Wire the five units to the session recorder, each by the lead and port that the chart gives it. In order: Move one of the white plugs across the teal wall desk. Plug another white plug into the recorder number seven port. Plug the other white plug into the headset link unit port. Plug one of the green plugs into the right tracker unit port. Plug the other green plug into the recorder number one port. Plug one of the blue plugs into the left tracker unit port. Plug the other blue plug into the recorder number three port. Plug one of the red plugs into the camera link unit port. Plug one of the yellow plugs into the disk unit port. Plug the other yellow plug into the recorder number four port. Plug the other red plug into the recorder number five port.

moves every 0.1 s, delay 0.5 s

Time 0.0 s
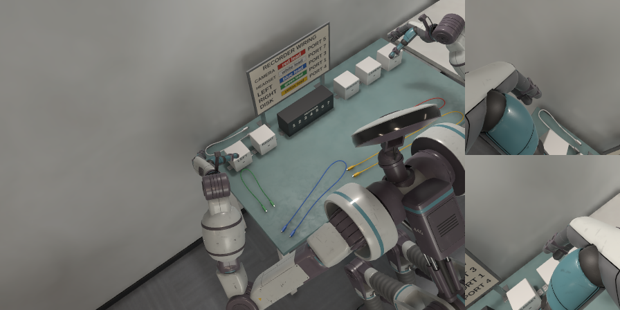C552 R614808605426567507524516596119t521486652i530630654m506630655e715852533 L431812492537554576593482468119t521513652i530370654m506370654e445870371

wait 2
R500501500 L500501500
Re499500498 Le503500499
hold
Re499499497 Le505499499
R500501500e498500496 L500501500e506499499
Re498499495 Le507498498
Re498499494 Le508498498
Re498498494 Le509498498
Re498498493 Le510497498
Re498498492 Le511497497
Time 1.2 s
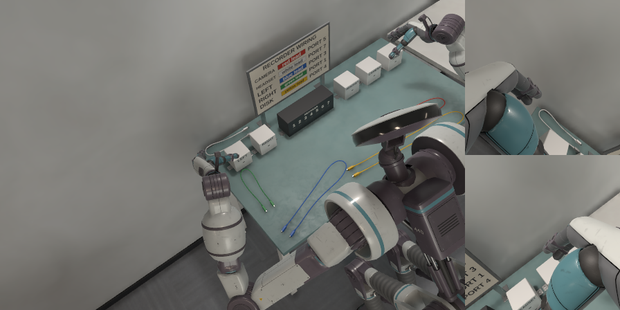C552 R614809605426567507523516596119t521486652i530630654m506630655e715852532 L431812492537553576593482468119t521513652i530370654m506370654e446870370

R500501501e497498492 L500501500e511496497
Re497497491 Le512496497
Re497497490 Le513495497
Re497496489 Le514494496
Re497496489 L500501499e515494496
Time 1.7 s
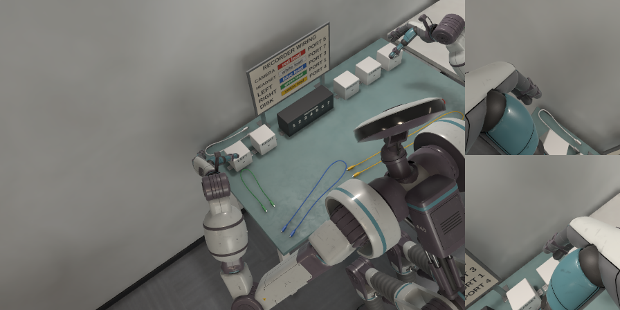C552 R614809605426567507523516596119t521486652i530630654m506630655e714851529 L431812492537553576593482468119t521513652i530370654m506370654e451869369

Re498495488 Le515494496
R500501500e497495488 Le515493496
Re497494488 L500501500e515492496
Re497494488 Le515492496
R499501500e497494488 Le515492497
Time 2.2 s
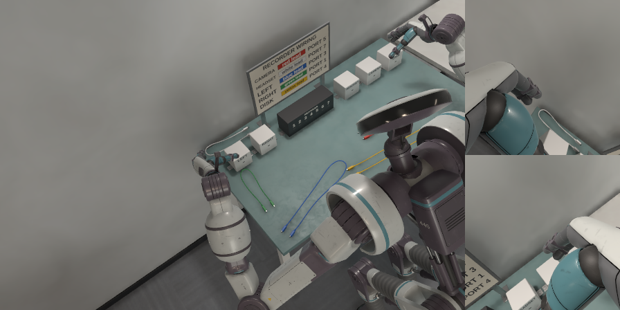C552 R614809605426567507523516596119t521486652i530630654m506630655e712850524 L431812492537553576593482468119t521513652i530370654m506370654e457866368

Re497493487 Le515491497
Re497493487 L500500499e516490496
Re497492487 Le516490496
R501501500e497492486 Le516490497
Re497491486 L500501500e516489497
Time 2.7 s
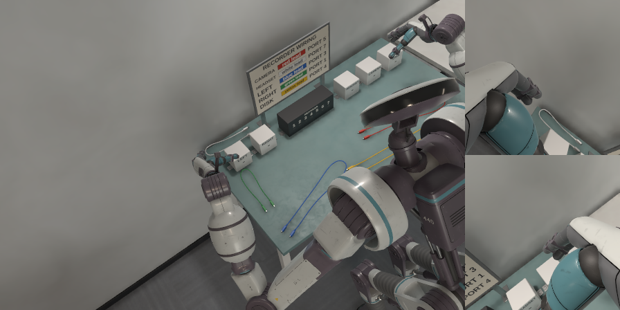C552 R614809605426567507523516596119t521486652i530630654m506630655e710847517 L431812492537553576593482467119t521513652i530370654m506370654e465862366

Re496491486 Le516488496
Re496490486 Le516487497
Re496489486 Le516487497
Re496489486 Le516486497
Re496489486 L501501499499499500500e516486498
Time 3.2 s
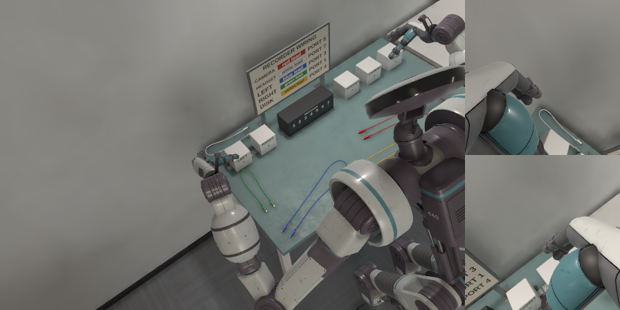C552 R614809605426567507523516596119t521486652i530630654m506630655e708843510 L431812492537553576593482467119t521513652i530370654m506370654e474857364

R500500500e496488486 Le516486498
Re495487486 L500500500e516485498
Re495487486 Le516484498
R500500500e496489488 Le513487499
R500500500e497491491 Le511490499
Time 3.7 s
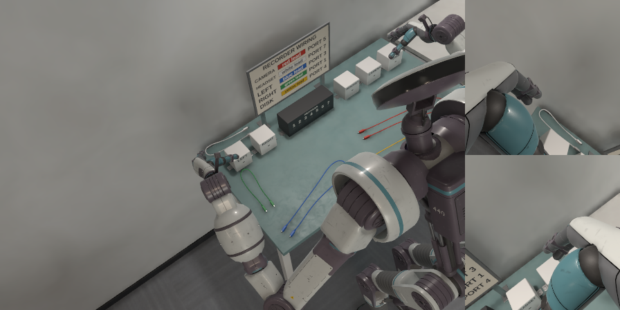C552 R614809605426567507523516596119t521486652i530630654m506630655e706836501 L431812492537553576593482467119t521513652i530370654m506370654e484849362

Re497493493 L500500499e508492499
Re497493495 L500497500e506492500
R500499500e498495495 L500499500500500500500e505494500
Re498495497 L500498500e504495500
R500498500 L500498500e503496500
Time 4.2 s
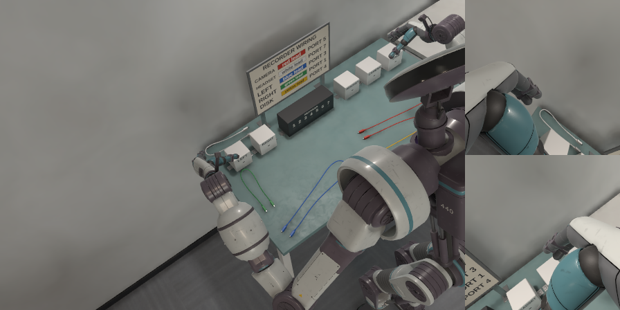C552 R614809605426567507523516596119t521486652i530630654m506630655e704831495 L431812492537554576593482468119t521514652i530370654m506370654e491843361

Le501497500
hold
hold
hold
hold
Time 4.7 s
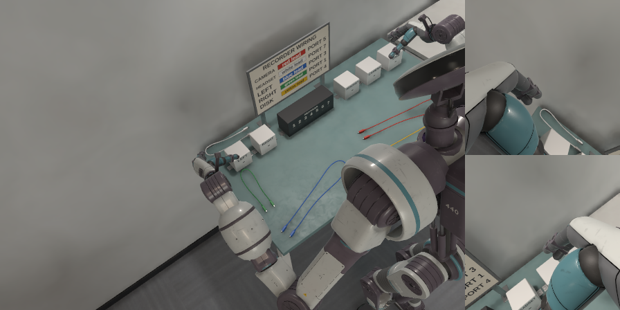C552 R614809605426567507523516596119t521486652i530630654m506630655e702828492 L431812492537554576593482468119t521513652i530370654m506370654e495839360

Lm500501500
Li497500500m500518500
Li494500500m500549485
Li493500499m502565457
Lm503551444
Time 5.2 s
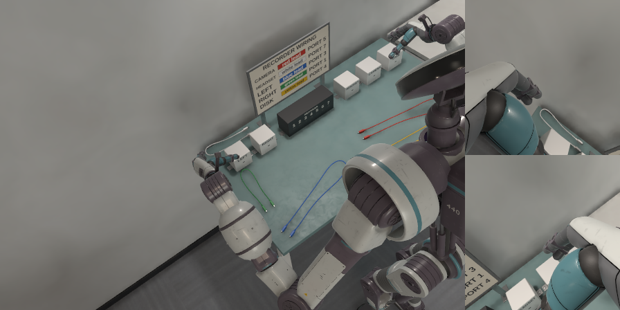C552 R614809605426567507523516596119t521486652i530630654m506630655e702828492 L431812492537554576593482468119t521513652i530370654m506370654e495838360

Lm503523458
Li499500500
Lm500501494
hold
hold
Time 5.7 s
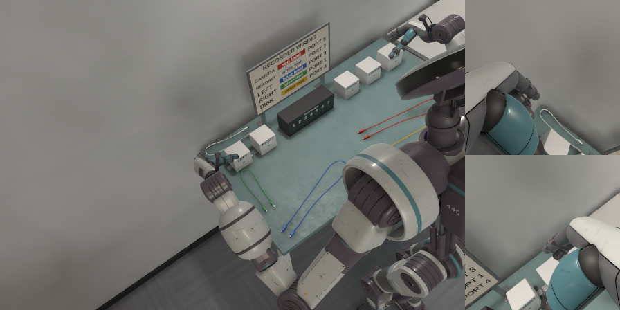C552 R614809605426567507523516596119t521486652i530630654m506630655e702827492 L431812492537554576593482468096t521514652i524371653m506423636e495838360

L500501503500501501500t500499500i500508502
L501503507500503502500t500496501i500511502
L502507512499505503500t500493501i500512501
L503510518498507504500t500491501i500510500
L503513523498509505500t500490501i500510500
L503516526498511505500t500490500i500510500
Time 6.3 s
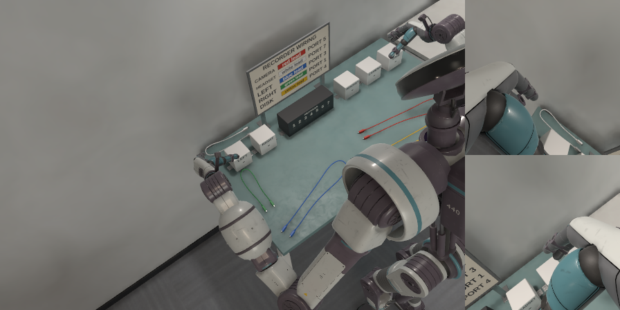C552 R614809605426567507523516596119t521486652i530630654m506630655e702827492 L431812492537554576593482468086t521514652i522371653m509446593e495838360

L503516527498511506500t500489500i500510500
L504516528498511506500t500489500i500510500
L504516528498511506500t500490500i500511500
L504516528497511506500t500489500i500511500
L504516528497511507500t500490500i501511500
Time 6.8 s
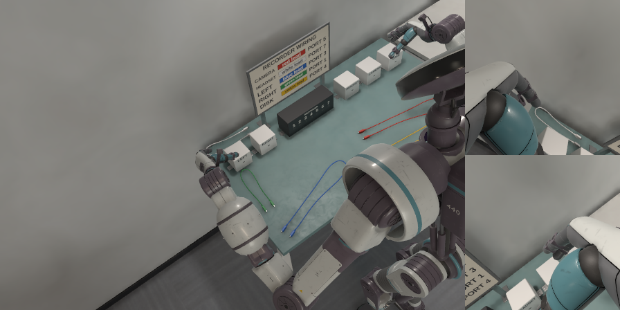C552 R614809605426567507523516596119t521486652i530630654m506630655e702827492 L432817500541558570590487458066t522503653i522389655m509446593e491837364

L504516528498511507500t500490500i501511500
L504516527498511506500t500490500i501511500
L504516527498510505500t500490500i500505500
L503516527498509505500t500490500i500503500
L502516526498508505500t500498500
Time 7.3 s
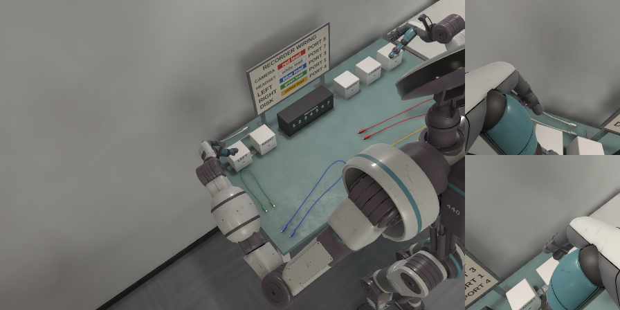C552 R614809605427567507523516596119t521486652i530630654m506630655e702827492 L435826514548566558580494441040t522486653i522406655m509446593e483833373

L501516526499507505500t500493498i501510498m500500498
L501517526499507504500t500499500i500501500m500499500
L500517525499507504500t500496500m500500501
L499516525499506504500t499500500i500498500m500500501
L500517525498506504500t501488497i502511497m500500498
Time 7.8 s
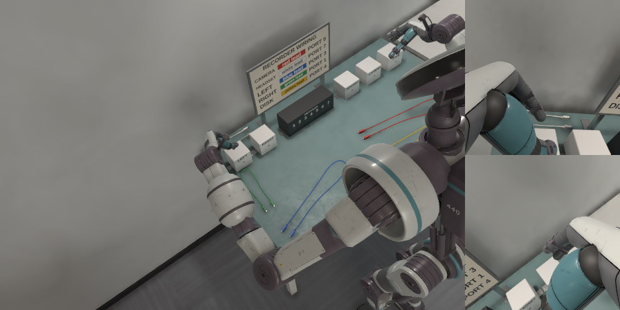C552 R614809605427567507523516596119t521486652i530630654m506630655e702827492 L437835528551573545567499426018t522471654i523418655m509446593e477830385

L501517525498506504500t500499500i500499500m500501500
L500516525499506504500t500498500i499500500m500501500
L501516526499507504500t499504502i498493502m500500501
L500516526499507504500i499496501
L500516525498506505500
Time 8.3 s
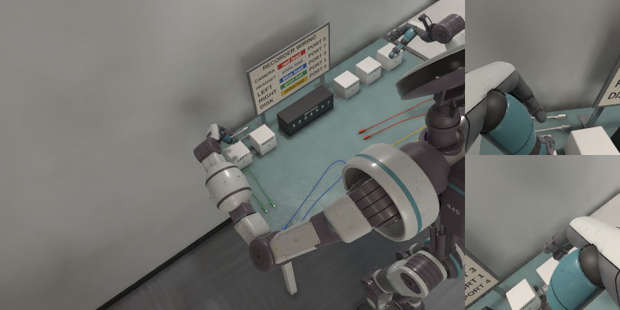C552 R614809605427567507523516596119t521486652i530630654m506630655e702827492 L437845543551579535555502417011t521465653i524422654m509445593e475827403

L501515522498505504500i500499500
L501511518499504503500
L500508512500503503500
R500500500 L500505508500502502500
hold
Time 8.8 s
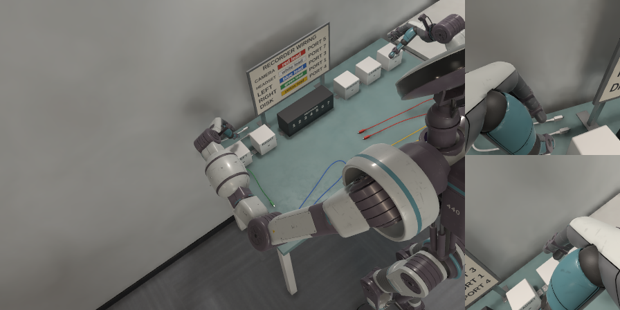C552 R614808605426567507523516596119t521486652i530630654m506630655e702827492 L437853555550582527545503410010t521464653i523421655m509446593e474823416

L500500501
hold
hold
L501503502
L503506505
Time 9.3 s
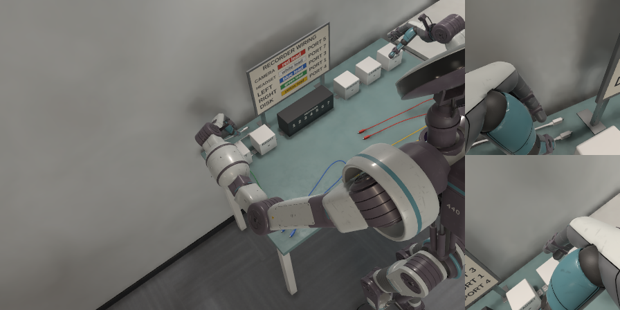C552 R614809605426567507523516596119t521486652i530630654m506630655e702827492 L438860563547585522537503407011t521464654i523420655m509446593e475819427

L507510510500499501500
L509513514
L511516516500499501500
L511517516499498501500
L510518513
L509518511
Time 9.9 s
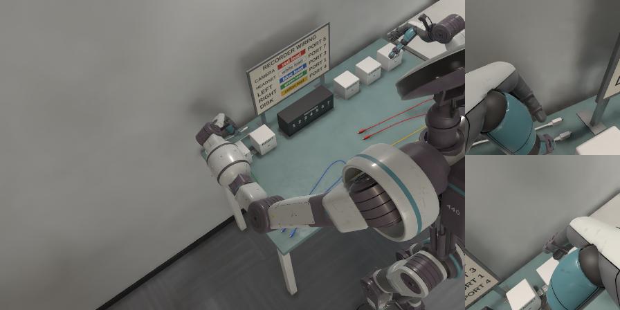C552 R614809605426567507523516596119t521486652i530630654m506630655e702827492 L438861564547585522537503407011t521465654i523420655m509446593e476819428

L507518507
L506518505
L504518503
L503516503
L502514501
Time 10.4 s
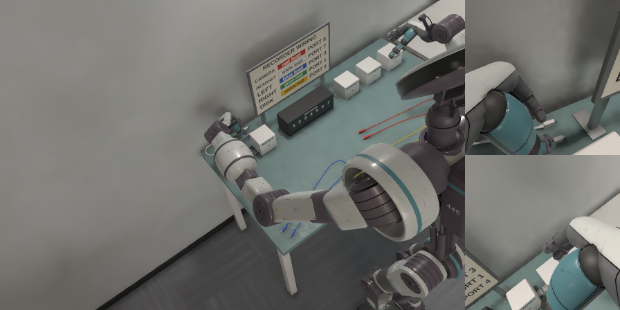C552 R614809605426567507523516596119t521486652i530630654m506630655e702827492 L444870573546586522540502408011t521464654i523420655m509446593e481820436

L501512501
L500511500
L500509500
L500507499
L501507500
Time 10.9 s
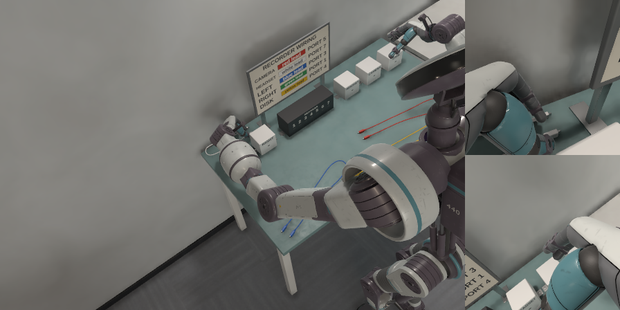C552 R614809605426567507523516596119t521486652i530630654m506630655e702827492 L446879575545586522540503408011t521464654i523420655m509446593e484820439

L501508500
Lt498500499
Lt497500499
hold
L501506501t496500500
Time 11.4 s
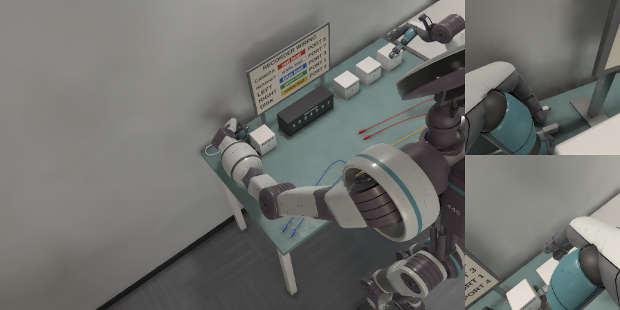C552 R614808605426567507523516596119t521486652i530630654m506630655e702827492 L446883575545586522540503408011t523464654i523420655m509446593e485820441

L501502501
L502499500t495499500
L504499501
L505500502
L504503501
L502505500t499500501
L501506500t500500501
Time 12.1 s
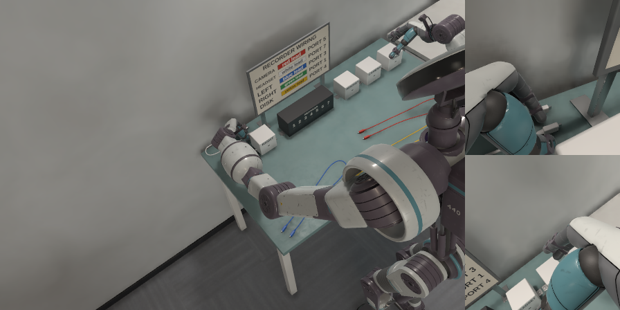C552 R614809605426567507523516596119t521486652i530630654m506630655e702828492 L446883575545586522540502408011t523465653i523420655m509446593e485820441

Lt500501501
L501506500
Lt500502500
hold
hold
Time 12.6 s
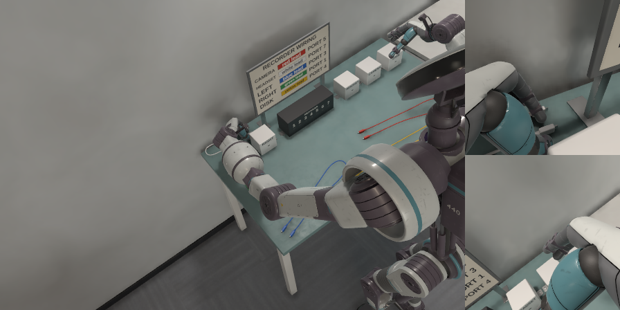C552 R614808605426567507523516596119t521486652i530630654m506630655e702827492 L448883576545586522540503408010t519463653i523420655m509446593e486821440

Lt500499500i500501500
Lt500496500i500505500
hold
Lt500496500i501505500
Lt500496500i501505500
Lt500496500i501505500
Lt499495500i500505500
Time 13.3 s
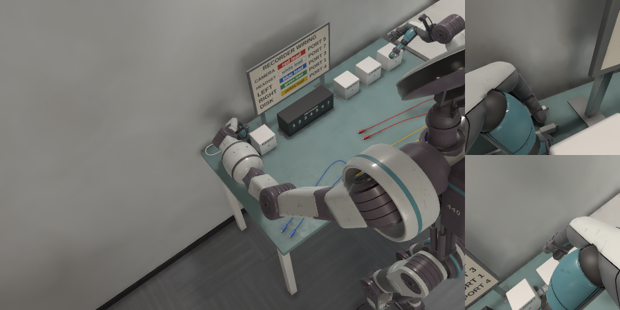C552 R614809605426567507523516596119t521486652i530630654m506630655e702827492 L447883575545586522540502408010t521463653i523420655m509446593e485820441

Lt498495500i500505500
Lt498494500i500505500
Lt499495498i501504498
Lt500489496i502509496m500500497
Lt500483494i502514494m500501496
